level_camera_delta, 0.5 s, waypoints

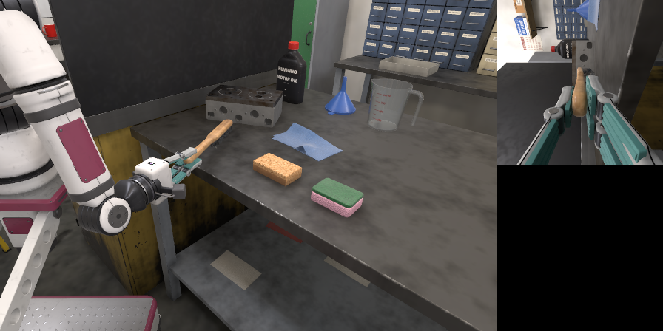R -136 366 661, 48 0 88, 0 100 0, 13. Camera 1281, 1 50 86, 100 -1 0

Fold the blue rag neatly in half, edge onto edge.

R499505500501500500494
